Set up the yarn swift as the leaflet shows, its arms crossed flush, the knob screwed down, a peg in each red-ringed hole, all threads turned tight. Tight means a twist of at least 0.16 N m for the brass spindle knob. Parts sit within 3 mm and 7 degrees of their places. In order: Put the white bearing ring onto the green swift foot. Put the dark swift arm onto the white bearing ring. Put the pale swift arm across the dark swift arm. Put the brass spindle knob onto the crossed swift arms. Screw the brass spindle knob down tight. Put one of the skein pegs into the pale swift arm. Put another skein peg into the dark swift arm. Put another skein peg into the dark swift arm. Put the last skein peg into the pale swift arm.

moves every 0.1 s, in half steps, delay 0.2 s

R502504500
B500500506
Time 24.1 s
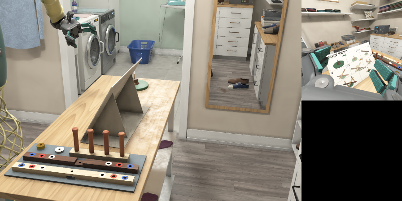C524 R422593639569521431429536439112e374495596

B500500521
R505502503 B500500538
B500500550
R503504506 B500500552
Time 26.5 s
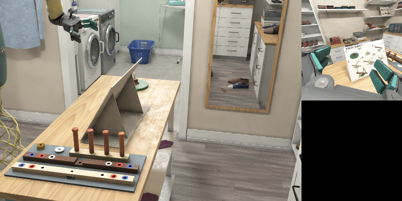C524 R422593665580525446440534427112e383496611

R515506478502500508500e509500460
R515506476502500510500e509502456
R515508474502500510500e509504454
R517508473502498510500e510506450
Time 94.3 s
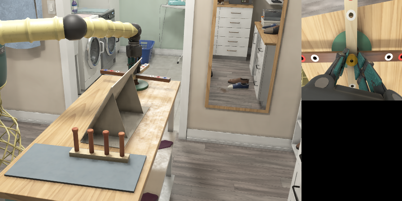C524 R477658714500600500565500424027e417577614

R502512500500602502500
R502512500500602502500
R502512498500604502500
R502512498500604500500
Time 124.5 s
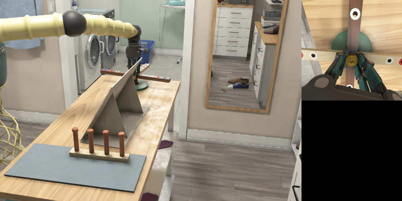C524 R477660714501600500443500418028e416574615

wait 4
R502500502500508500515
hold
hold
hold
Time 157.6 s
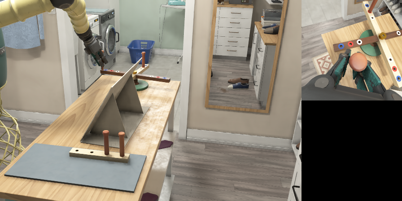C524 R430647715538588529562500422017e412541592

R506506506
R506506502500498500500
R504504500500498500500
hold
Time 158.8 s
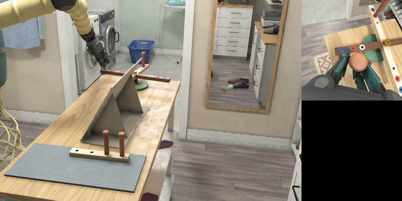C524 R432648719536588532568500426017e413543594

R521506519
R527508525
R531508527
R529508525
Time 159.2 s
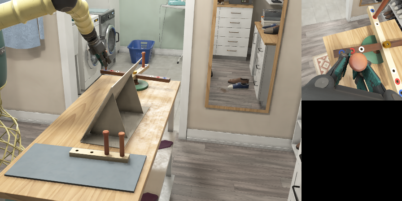C524 R436649721535588532568500426017e413545597

R525510519
R518512513
R510512506
R506512504
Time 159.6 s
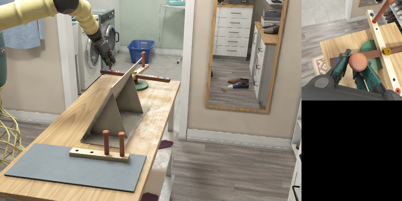C524 R441650726535588532568500426017e414547600

R502516502
R502518500
R502518500
R502522500
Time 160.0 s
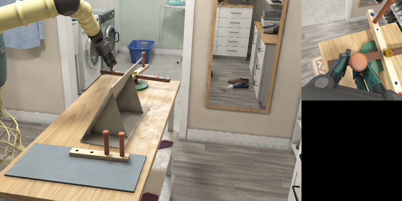C524 R442653727536588532568500426017e414550602

R502526500
R504520500
hold
hold
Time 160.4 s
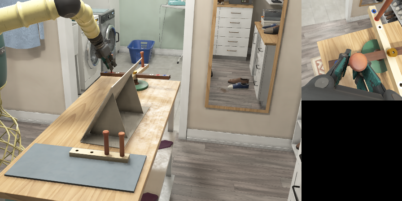C524 R442657727535588532568500426017e415552602

hold
R502502500500500500525
hold
hold
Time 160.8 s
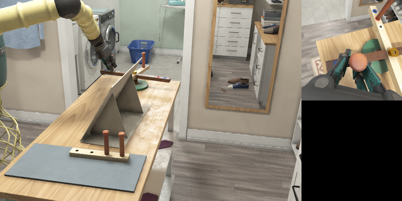C524 R442657727536588532568500426017e415552602

hold
hold
hold
R502504500
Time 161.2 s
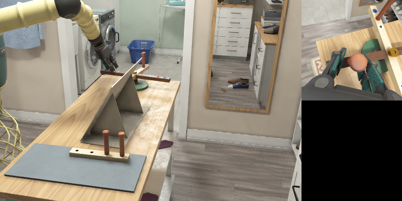C524 R442657727536588532568500426042e415552602

hold
hold
hold
R487492484500500500495
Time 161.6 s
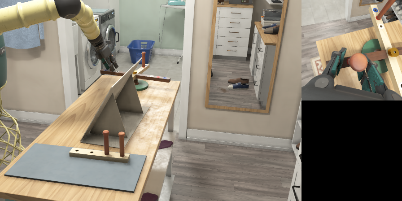C524 R442657727536588532568500426042e415552602

R469478467
R454468447
R444468432500502500500
R443476420500508502500
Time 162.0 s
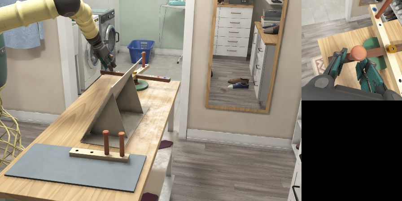C524 R437653722536587533568500426037e414546596

R447482414500514502500
R453488408498514500500
R461492403498514500500
R471498397500512502500
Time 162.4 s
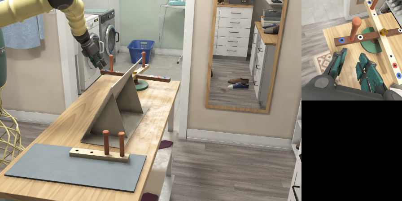C524 R424647704539587531562500422037e411538581

R483500393500510502500
R491502394498510502500
R493504394498510500500
R495504394498514500500
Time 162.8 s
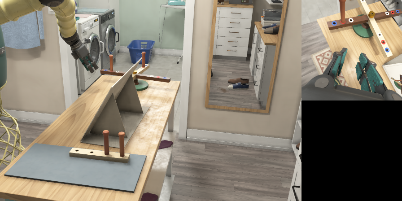C524 R418646685541587528556500417037e408535566

R497504392498520500500
R500506390498522500500
R504506390498522500500
R503504392500520500500e457506403
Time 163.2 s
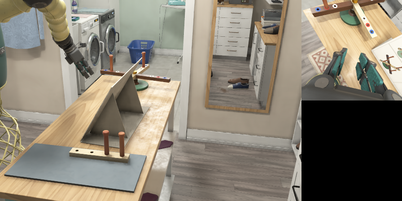C524 R416646658544587522545499411037e401534541

R503504392500518500500e451508400
R505506392498518500500e445504400
R507508392498518500500
R505506394498516500500
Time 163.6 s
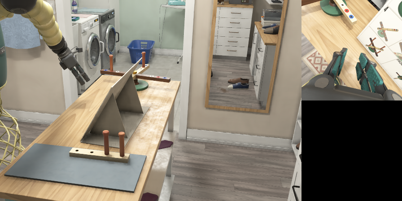C524 R415646634548586516532500405037e390536519

R505504394498516500500
R505506394498516500500
R509506394498516500500
R509506394498518500500
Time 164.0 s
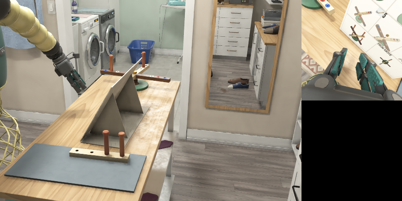C524 R416646613549586511522500402037e378539503

R509506394498518500500
R511508394498518500500
R513508394498520500500e398544421
R515506394498522500500
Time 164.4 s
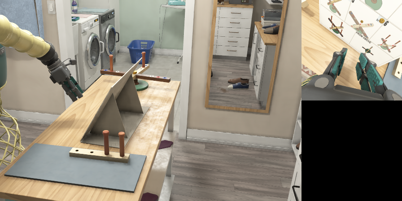C524 R417647586550586504508500400037e354545481

R515508394498522500500
R519508395498520498500
R523510395498518498500
R527512397498514500500
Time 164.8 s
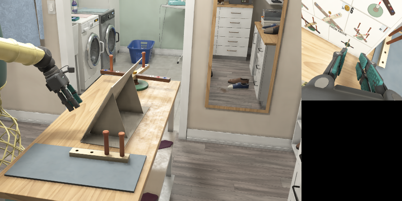C524 R419648566551586497495500400037e339553471

R533514399498512500500
R549518408498510500500
R563524418498512500500
R574530436498514500500
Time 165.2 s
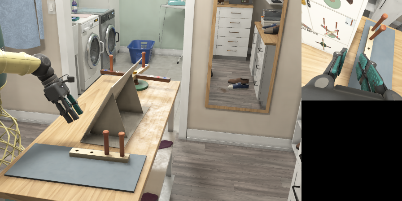C524 R425651540551586491483500401037e320565462

R578534452500516500500
R567534468500518498500
R549532478498518498500
R532526485498516498500
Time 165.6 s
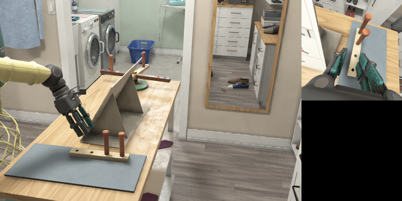C524 R438656527549586487474500403037e327562464

R520520493500512498500
R512514496500506500500
R508510500
R506506502500502500500
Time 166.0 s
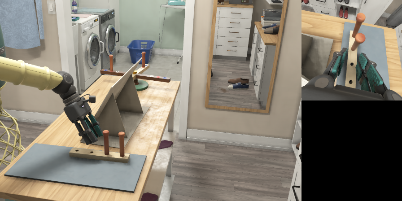C524 R445662523548585481463500407037e335560468

R502502500
hold
hold
R502502504
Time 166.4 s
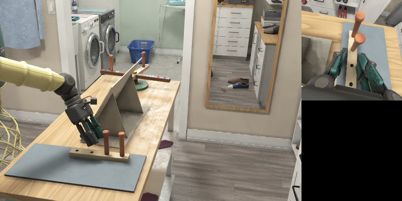C524 R446663522548586480461500408037e337559468

hold
hold
R502504504
hold
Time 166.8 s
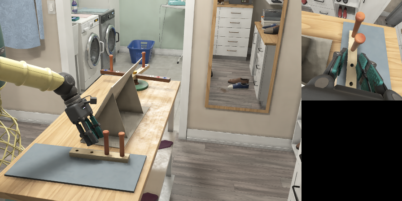C524 R446663523548586480462500408037e337559468

R504502502
hold
hold
R516512497
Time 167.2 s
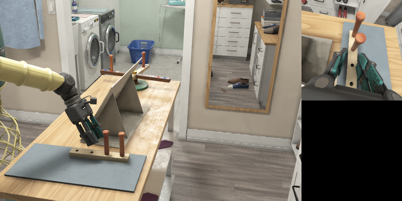C524 R446663523548586480461500408037e337559469

R532524489
R544532485
R545532483
R538526485
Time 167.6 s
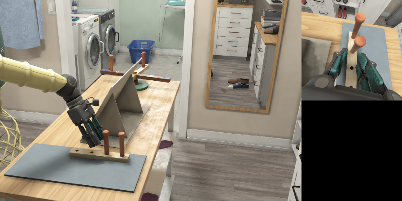C524 R449665522548586480462500408037e340559470

R528518489
R514510496
hold
R502500502
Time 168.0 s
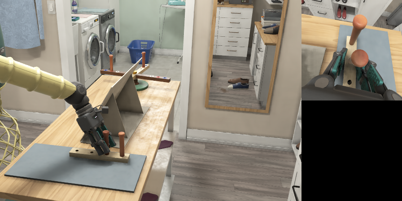C524 R457670518548586480461500408037e347559473

R502500502500500500463
hold
hold
hold
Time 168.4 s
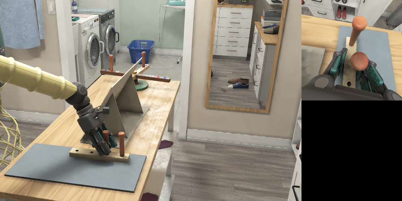C524 R458670518548586480461500408036e347559473

hold
hold
R502478502e472504485
R500450504
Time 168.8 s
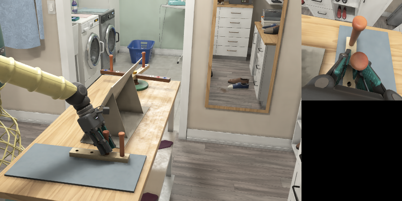C524 R458670518548586480461500408017e347559473

R482428513498498500500
R461420527498496500500
R445424538500492500500
R437432544500488500500
